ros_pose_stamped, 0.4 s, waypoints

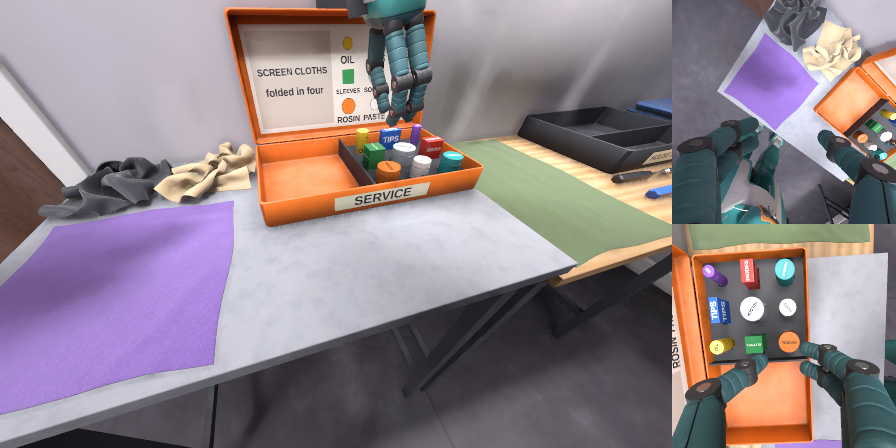R 498 -184 138, 1 -20 -98, -100 -2 0, 34, tips 0 -26 145, 12 25 147, -12 25 146. L 419 139 326, 0 0 -100, 61 -79 0, 64, tips 0 46 146, 12 -35 147, -12 -35 147. Base. Head -15 42. Camera 189 -22 226, 72 -19 -67, -26 -97 0
right_pose: {position: {x: 0.4978, y: -0.1843, z: 0.1379}, orientation: {x: 0.709, y: -0.698, z: 0.072, w: 0.069}}
right_gripper: {position: 0.0338}
right_thumb: {thumb_x: 0.0000, thumb_y: -0.0260, thumb_z: 0.1453}
right_index: {index_x: 0.0115, index_y: 0.0251, index_z: 0.1466}
right_middle: {middle_x: -0.0115, middle_y: 0.0246, middle_z: 0.1462}
left_pose: {position: {x: 0.4192, y: 0.1392, z: 0.3260}, orientation: {x: 0.946, y: 0.323, z: 0.000, w: 0.000}}
left_gripper: {position: 0.0641}
left_thumb: {thumb_x: 0.0000, thumb_y: 0.0459, thumb_z: 0.1461}
left_index: {index_x: 0.0115, index_y: -0.0353, index_z: 0.1470}
left_middle: {middle_x: -0.0115, middle_y: -0.0353, middle_z: 0.1470}
base: {forward: 0.0000, left: 0.0000, turn_left: 0.000}
head: {pan: -0.261, tilt: 0.734}

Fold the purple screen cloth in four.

right_pose: {position: {x: 0.4482, y: -0.1536, z: 0.1407}, orientation: {x: 0.709, y: -0.702, z: 0.049, w: 0.047}}
right_gripper: {position: 0.0334}
right_thumb: {thumb_x: 0.0000, thumb_y: -0.0261, thumb_z: 0.1453}
right_index: {index_x: 0.0115, index_y: 0.0252, index_z: 0.1465}
right_middle: {middle_x: -0.0115, middle_y: 0.0247, middle_z: 0.1462}
left_pose: {position: {x: 0.3926, y: 0.1350, z: 0.2706}, orientation: {x: 0.893, y: 0.450, z: 0.002, w: 0.000}}
left_gripper: {position: 0.0383}
left_thumb: {thumb_x: 0.0000, thumb_y: 0.0289, thumb_z: 0.1461}
left_index: {index_x: 0.0115, index_y: -0.0250, index_z: 0.1470}
left_middle: {middle_x: -0.0115, middle_y: -0.0250, middle_z: 0.1470}
base: {forward: 0.0001, left: 0.0000, turn_left: 0.000}
